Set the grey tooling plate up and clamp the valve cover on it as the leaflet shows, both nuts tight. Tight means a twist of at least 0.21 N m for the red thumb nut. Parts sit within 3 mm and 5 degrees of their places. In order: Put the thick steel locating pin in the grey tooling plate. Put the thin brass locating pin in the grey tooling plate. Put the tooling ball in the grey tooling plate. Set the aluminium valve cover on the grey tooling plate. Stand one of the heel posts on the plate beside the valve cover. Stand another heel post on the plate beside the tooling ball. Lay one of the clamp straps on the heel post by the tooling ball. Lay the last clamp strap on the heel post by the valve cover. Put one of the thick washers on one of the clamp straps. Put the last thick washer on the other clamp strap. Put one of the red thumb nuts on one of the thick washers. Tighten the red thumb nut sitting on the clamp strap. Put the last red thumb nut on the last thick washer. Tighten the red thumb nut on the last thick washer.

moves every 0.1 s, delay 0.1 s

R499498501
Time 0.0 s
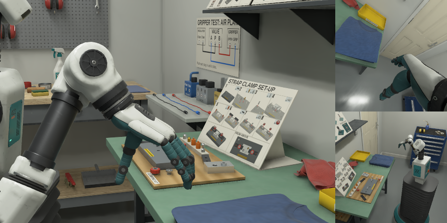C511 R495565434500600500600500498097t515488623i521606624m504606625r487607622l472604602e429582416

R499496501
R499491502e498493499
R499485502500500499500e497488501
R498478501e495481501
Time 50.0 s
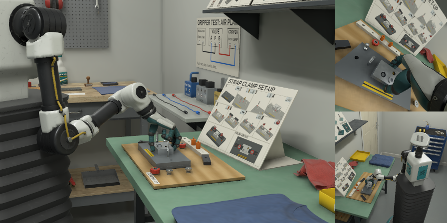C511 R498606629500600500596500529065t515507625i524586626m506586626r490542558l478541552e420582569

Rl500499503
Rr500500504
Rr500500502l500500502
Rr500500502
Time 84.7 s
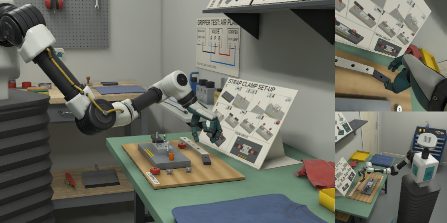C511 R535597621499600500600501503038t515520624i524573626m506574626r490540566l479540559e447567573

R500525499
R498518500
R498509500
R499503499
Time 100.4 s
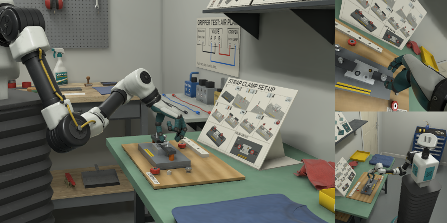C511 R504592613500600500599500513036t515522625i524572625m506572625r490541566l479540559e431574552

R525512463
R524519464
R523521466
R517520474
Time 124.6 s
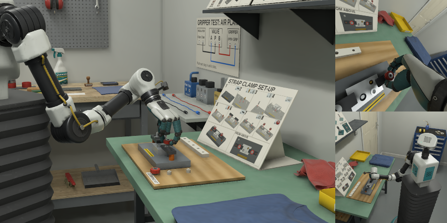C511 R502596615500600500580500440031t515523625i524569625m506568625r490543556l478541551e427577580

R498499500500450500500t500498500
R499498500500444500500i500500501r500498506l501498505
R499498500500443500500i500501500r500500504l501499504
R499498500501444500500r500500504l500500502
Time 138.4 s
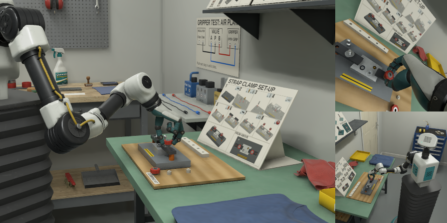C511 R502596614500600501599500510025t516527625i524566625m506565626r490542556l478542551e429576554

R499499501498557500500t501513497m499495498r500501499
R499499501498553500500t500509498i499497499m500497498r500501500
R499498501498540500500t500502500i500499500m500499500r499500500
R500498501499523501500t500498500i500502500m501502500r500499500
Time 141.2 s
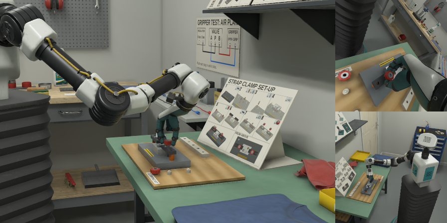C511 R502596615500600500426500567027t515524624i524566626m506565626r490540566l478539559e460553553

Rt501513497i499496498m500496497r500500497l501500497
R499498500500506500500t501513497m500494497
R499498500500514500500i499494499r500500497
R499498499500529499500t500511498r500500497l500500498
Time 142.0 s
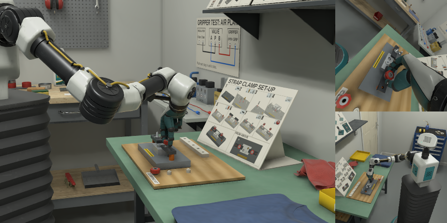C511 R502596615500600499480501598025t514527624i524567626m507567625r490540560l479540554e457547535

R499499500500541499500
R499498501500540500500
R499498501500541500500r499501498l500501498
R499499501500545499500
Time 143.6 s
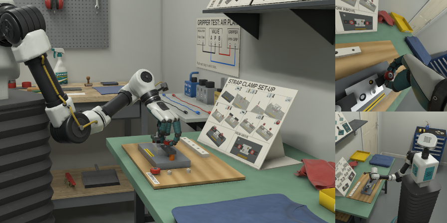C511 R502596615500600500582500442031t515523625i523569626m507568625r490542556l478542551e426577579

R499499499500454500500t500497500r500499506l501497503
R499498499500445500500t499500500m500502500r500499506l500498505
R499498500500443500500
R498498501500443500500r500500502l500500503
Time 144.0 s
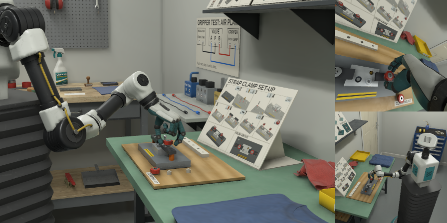C511 R502596614500600500600500499038t515520625i524573626m507572625r490541562l478539555e426578563

R498498501500443500500r500500502
R498498502501444501500r500500502l501500502
R498498502501446501500r500500502
R498498502501450501500r500500502l500500502
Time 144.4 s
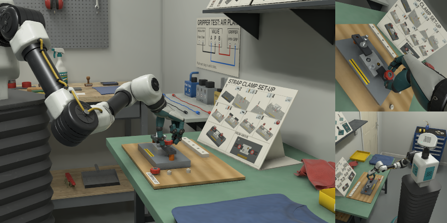C511 R502596614500600499571501571037t515521625i524573626m507572625r490541564l479539558e440562533

R499498501501456501500
R500498501501460501500l500500501
R500498501501460501500
R500498501501460501500
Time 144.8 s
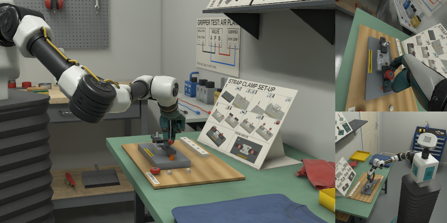C511 R502597614500600499510501600037t515521625i524573626m507572625r490541566l479539559e455544526

R500498501501459500500
R499498501500455500500
R498498502500450500500t500505500i500496500m500497501
R498497502500457501500t500506500i500494500m500496501
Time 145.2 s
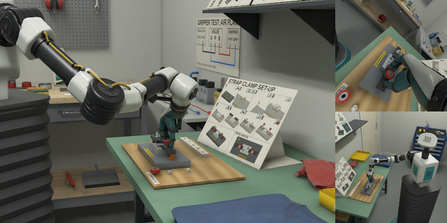C511 R502596614501600500449501586035t515522625i524572626m507572625r490541566l479539559e459550542

R498498502500469501500t500506500m500495500
R499498500499483501500t500506500i500494500m500494500
Rt500501500i500494500m500494500
Rt499502499i500498499m500499499
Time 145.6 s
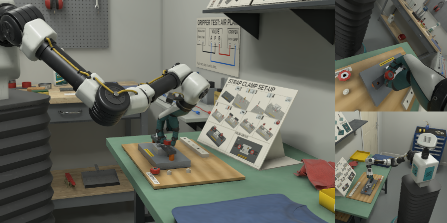C511 R502596615499600500426499567026t516526625i524567626m507567626r490541566l479539559e460553553

Rt500507498i500497499m500498498
Rt500513497i499496499m500496498r500500497l501500498
R499498500500503499500t500514497i499494499m500494498
R499498500500510499500i499494498r500500497l501500497
R499498500500522500500i499493498m499493498r500500497l501500497
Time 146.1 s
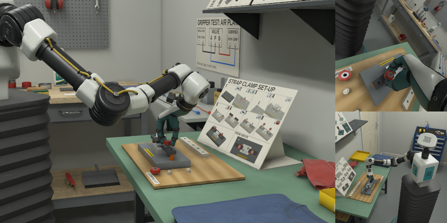C511 R502596615500600500427500568025t516527625i524566626m507567625r490541564l479539558e460553553

R499499500500538500500t501512497r500500497
R499499499500547499500r500500497l500500498
R499498499500547499500r500500497l500500498
R499499500501543500500
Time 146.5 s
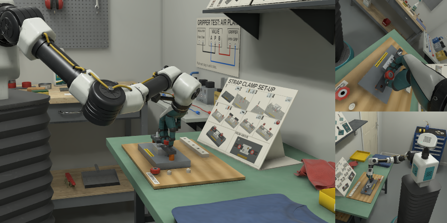C511 R502596614500600499474501596024t515528625i524566626m506567626r490540560l479539554e457546532

R500499501501542500500r500501497l500501498
R499498501500541499500
R499498501500540499500
R499499501500543500500
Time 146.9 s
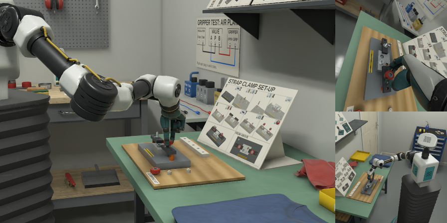C511 R502596615500600500525501597024t515528625i524566626m506566626r491541557l479540552e453544525

R500499501500548500500t502512497r499501499l500501499
R500498501500552499500
R500498501499555499500
R500498501499556500500
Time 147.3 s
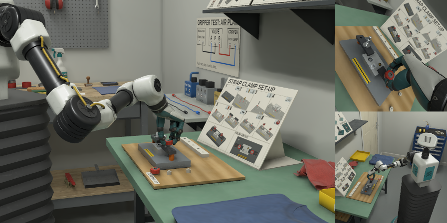C511 R502596615499600501579500561024t516528625i524566626m506566626r490542556l478541551e440562533

R500498501499557500500
R500499500498557500500
R500498500498557500500
R500498501499551500500t500507498i499497499m500498499
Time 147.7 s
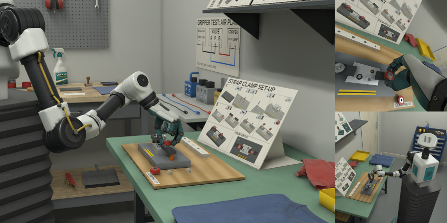C511 R502596615500600501599500486024t516527625i524566626m506565625r490542556l478541551e426578563

R499498501499537500500t500501500i500499500m501500500
R499498500499519500500t501498500i500503500m500502500
R499498500499498500500t501497500i500505500m500504500
R499499500499478500500t501495500i500507500m499507500r500499502l500499502
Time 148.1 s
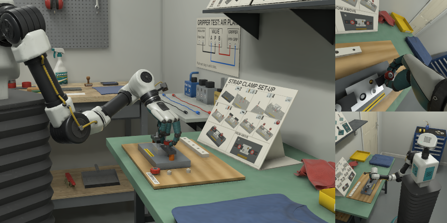C511 R502596615500600500578500437028t515524625i524567626m506567626r490542556l478541551e426577579

R499499500500460500500i500505500m500505500r500499504l500499503
R499499499500449500500t500498500
R499498499500443500500t499500500r500499506l501499505
R498498500500443500500
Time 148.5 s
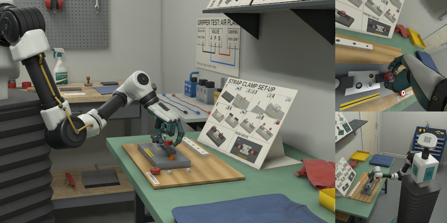C511 R502597614500600499600500491037t516521625i524573626m506572626r490541560l478540554e427577559

R498498501501443500500r500500504l501499504
R498498502501444501500i500499500r500500502
R498498502501445501500r500500502l500500502
R498498502501449501500
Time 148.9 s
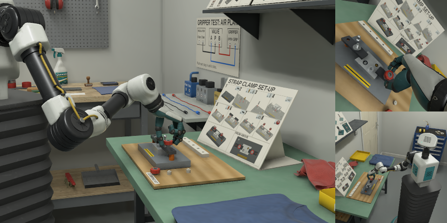C511 R502597614500600499582500557037t515521625i524573626m506572626r490540565l479539559e438565535

R499498501501454501500
R500498501501458501500
R500498501501461501500
R500498501501460500500
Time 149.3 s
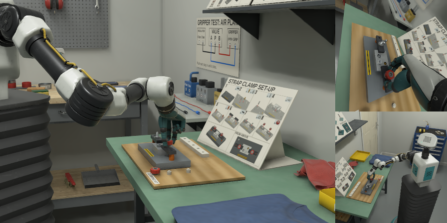C511 R502597614500600499529501596036t515521625i524572625m506572626r490540566l478539560e452545525

R500498501501459500500
R500498501500456501500
R499498502500452501500
R498497502500453501500t500507500i500495500m500495500
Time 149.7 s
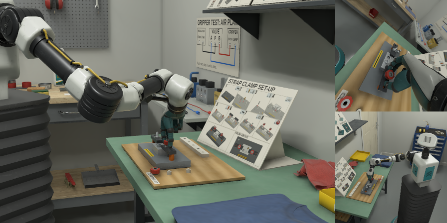C511 R502597614500600500463501593036t515521625i524572625m506572626r490540566l478539560e458550540

R498498502500464501500
R499498501500478500500t500507500i500494500m500495500
R498498500499490500500t500501500i500494500m500494500
Rt500501499i500499500
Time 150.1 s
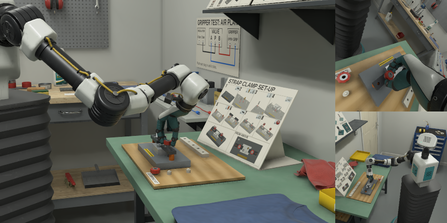C511 R502596615500600501427499568027t515526625i524567626m506567626r490540566l478539560e460553553

Rt500504499i499498500m500499500
Rt500510498i499497499m500499499r500500499l500500499
R499499499500501500500t501513497i499495498m500497498r500500497l501500497
R499498500500508500500
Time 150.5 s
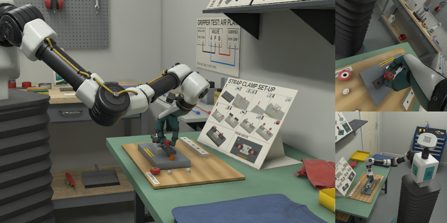C511 R502596615500600500426500567025t515526625i524566626m506566626r490540565l478539559e460553554

R499498500500517500500i499494498m500495498r500500497l501501497
R499498500500531499500i499494499r500500497l501501497
R499498499500544499500
R499498499500548499500t501512497i499493498r500500497l500500498
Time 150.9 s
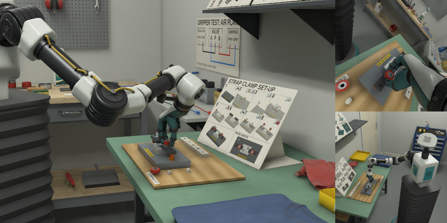C511 R502597615500600499451501587024t515527625i524567626m506566625r490540561l479540555e459551545

R499498500500545500500t501513497i499492498m500494498r500501497l500500498
R499499500501542500500m500493497l500500498
R499498501501540499500r500501498l500501498
R499498501500540499500r500501498
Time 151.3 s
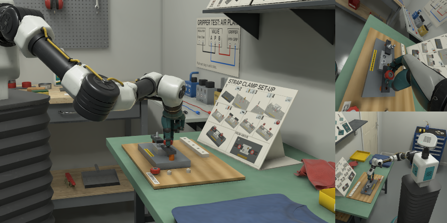C511 R502597614499600500512500599024t515528625i524567626m506566625r490541558l479540553e455544527

R499498501500541500500
R499498501500545500500
R499498501500550499500m500493498r499501499l500501499
R500498501500554499500
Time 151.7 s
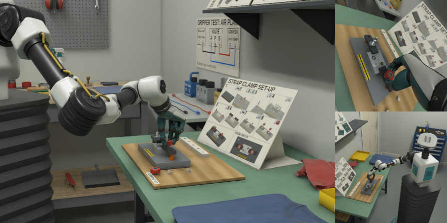C511 R502597615499600500567500575024t515528625i524566626m506566625r490542557l478541552e446553526

R500498501499556499500
R500498501499557500500
R500498501499557500500
R500498500498557500500
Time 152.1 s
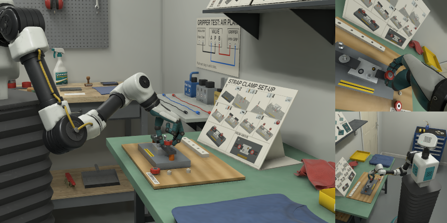C511 R502597615500600501600500495024t515527625i524566626m506565625r490542556l478542551e426577560

R500498500498554500500t501511498i499495499m500496499
R499498501499542500500t500504500i500498500m500499500
R499498500499527500500t500499500i500502500m500501500
R499498500499506500500t501497500i500504500m500503500
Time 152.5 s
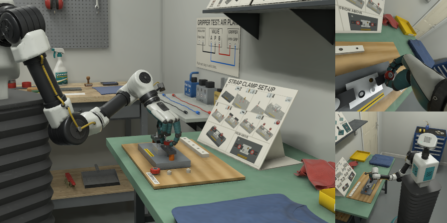C511 R502596615500600501581500442026t514526625i525566626m506566626r490542556l478542551e426577577

R499499500499487500500t501496499i500506499m500505499
R499499500500466500500t501495499i500506500m500506500r500500503l501498502
R499499499500452500500t500497499i499503500m500504500r500499504l501497503
R499498499500445500500t500499500r500500505l500499504
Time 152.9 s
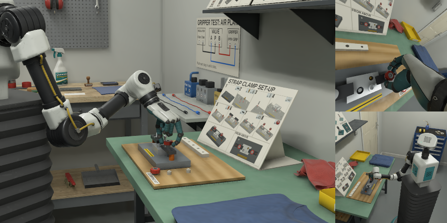C511 R502597615500600500597500474037t515521624i524573625m506572625r490542559l479540553e425578568

R499498500500443500500r500500504l500499503
R498498501500443500500r500500504
R498498502501443500500r500500502l501500502
R498498502501445501500r500500502l501500502
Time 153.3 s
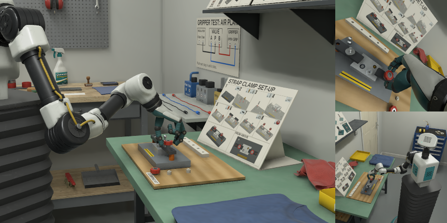C511 R502597614501600499586500552037t515521625i524572625m506572625r490542563l478539556e436567538

R498498501501448501500
R498498501501452501500l500500502
R499498501501456501500r500499501l500500502
R500498502501459501500
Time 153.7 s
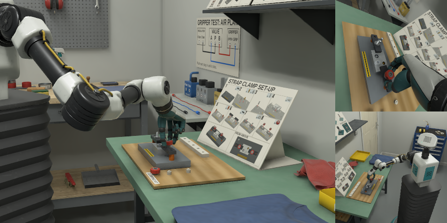C511 R502597614500600499534501594037t515521625i524572625m506572625r490542565l478539559e452546524

R500498502501459501500
R500498501501459501500r500499501
R500498501500458500500
R499498501500454500500
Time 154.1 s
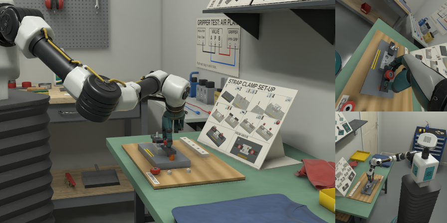C511 R502597614500600499483501599037t515521625i524572625m506572625r490540566l478539559e456545529

R498498502500451501500t500506500i500495500m500495500
R498498502500460501500
R498498502500473501500t500506500i500495500m500495500
R499498500500487500500t500505500i500495500m500495500
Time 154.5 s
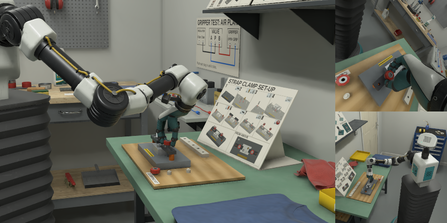C511 R502597615500600500431500572028t515525625i524568625m506568625r490540566l478539559e459553549

Rt499500500i500495500m500495500
Rt499503499i500499499m500499499
R499498499499500500500t499507498i500497499m500498499r500500499
Rt500513497i499496499m500496498r500500497l501500498
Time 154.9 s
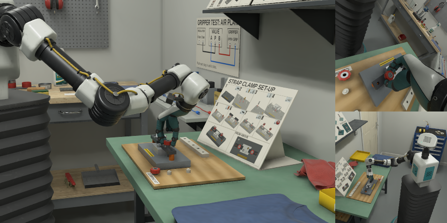C511 R502597615500600500426500567027t516525625i524567626m506566626r490540566l478539559e460553553

R499498500t501514497i499493499m500494498
Rt501512497i499493498r500500497l501501497
R498498500500505500500t501518495i499490497m500491496r500500497
R498498500500513500500t501520494i499489497m500490496l501500498
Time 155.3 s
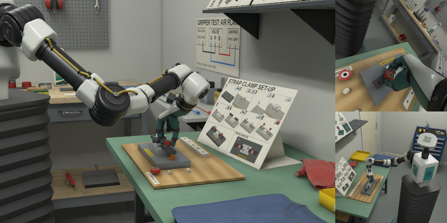C511 R502597615500600500426500568025t516527625i524566626m506566625r490540563l479540557e460553554

R499498500500527500500t501521494m499489496r500500497l500500498
R499498499500541499500i498490497l500500498
R499498499500547499500t503521494r500501497l500500498
R499498500500545500500r500501497l500501498
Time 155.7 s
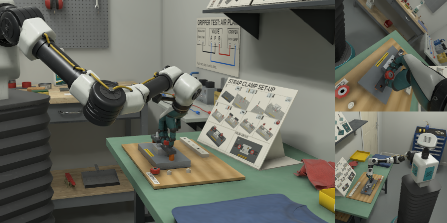C511 R502597615500600499470501595024t514528624i524566625m506566625r490540559l479540554e457548535

R500499500500542500500
R499499501500541499500
R499498501501541499500i498489497r500501499l500501498
R499498501501542499500
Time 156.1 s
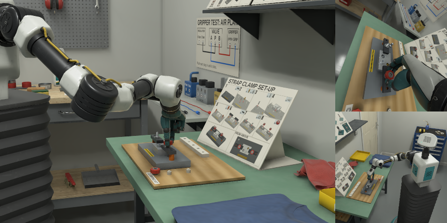C511 R502597615500600499528501596024t515528625i524566625m505566625r490541557l478541552e453545525

R499498501500544500500
R500498501500548500500r500501499
R500498501500552499500
R500498500499554499500
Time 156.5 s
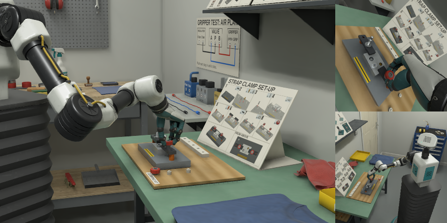C511 R502597615500600501582500558023t515528625i524566625m506566625r490542556l478541551e438564534

R500498501499555500500
R500498501499556500500
R500498500498556500500t505521494r499501500
R500498499498554500500
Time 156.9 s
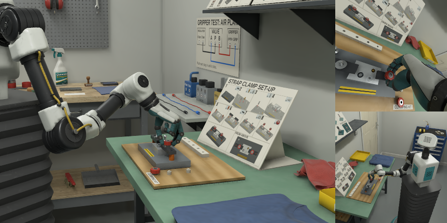C511 R502597615500600502600500493023t512528624i524565625m506566625r490542556l478541551e427577557

R500498499498542500500t509521493
R499498499499529500500
R499498499499516500500t513521493
hold
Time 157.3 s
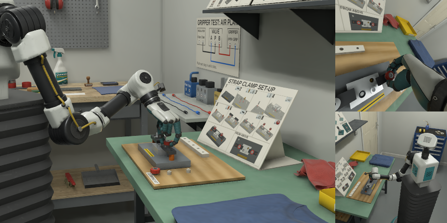C511 R502597615500600500582500443022t510528624i524564625m506566625r489543556l478541551e426577577

hold
Rt512518496i498493498m500491497
Rt504507499i499497499m500497499
Rt500499500i500501500m500501500
Rt500497500i500503500m500503500
R498498499t500496500i500505500m500505500
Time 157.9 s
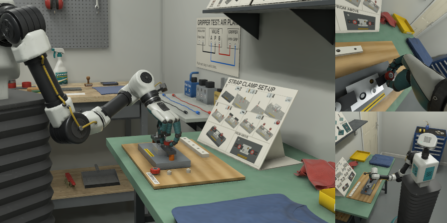C511 R502597615500600500581500441026t509526624i525565625m506567626r489543556l478541551e426577579

Rt503493500i499508500m500507500r500500503l500499501
Rt504495500m500504500r500498506l501498505
Rt504498500i499504500r500499504l501499504
Rt503500500r500498506l501499506
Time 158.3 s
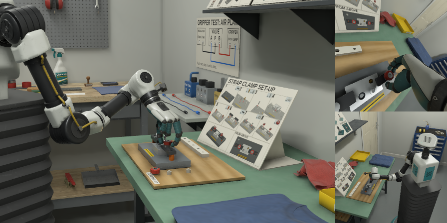C511 R502597615500600500581500441038t512520624i524572625m506573626r490542559l478540552e426577579

Rt502501500
Rl500499504
Rr500500502l500500502
hold
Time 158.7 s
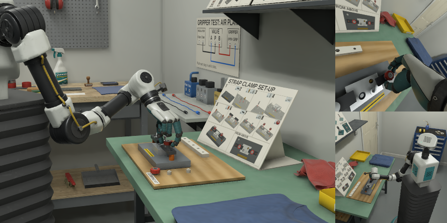C511 R502597615500600500581500441038t515521624i524573625m506573626r490541565l478539559e426577579

hold
hold
R499484500t500498500i500502500m500502500
R498472497500498500500
R494475485500491499500i500501500
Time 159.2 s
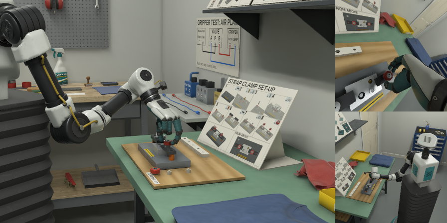C511 R502593615500600500581500441040t515520624i524574625m506574626r490541566l478539559e427577580

R489489470500483500500
R486505460500477500500
R485515458500475500500
R485520461500477500500
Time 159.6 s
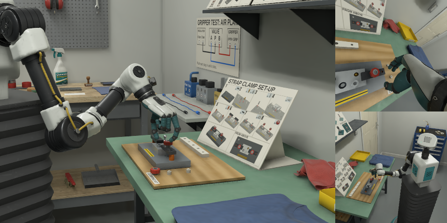C511 R498592600500600500594500467042t515519624i524575625m506575626r490541566l478539559e427575550

R486519467500480500500
R488518472500482500500
R490519480500486501500
R493521489501491501500
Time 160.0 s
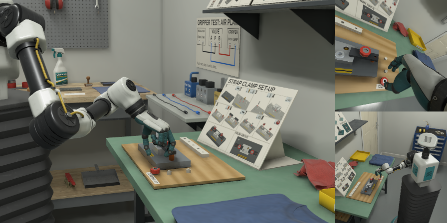C511 R493600587500600499600500493042t515519624i524575625m506575626r490541566l478539559e431556517

R497516496
R499509500500499500500
hold
R500500502
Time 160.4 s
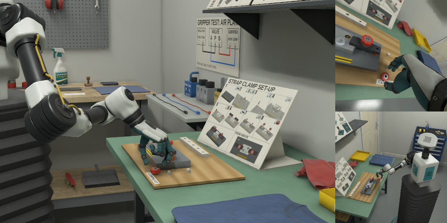C511 R492605586500600500600500496042t515519624i524575625m506575626r490541566l478539559e429556515

R500500501
hold
hold
hold
hold
